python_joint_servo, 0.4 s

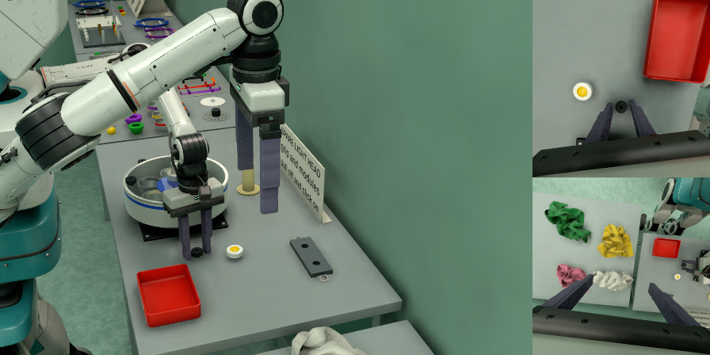R joints 145 44 -126 58 -61 115 -172, 462 -423 404, 0 0 -100, 0 100 0, 128. L joints 99 7 -112 91 -81 69 6, 425 -11 15, 0 0 -100, -96 -28 0, 39. Torso joints 365. Camera 246 -1251 866, 24 85 -47, 96 -27 0
right.servo_j([2.533, 0.761, -2.193, 1.005, -1.071, 2.009, -3.000])
right.gripper.move(0.128)
left.servo_j([1.720, 0.127, -1.959, 1.580, -1.411, 1.204, 0.106])
left.gripper.move(0.039)
torso.move(0.365)

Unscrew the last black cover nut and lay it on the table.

left.servo_j([1.751, 0.137, -1.935, 1.592, -1.384, 1.233, 0.103])
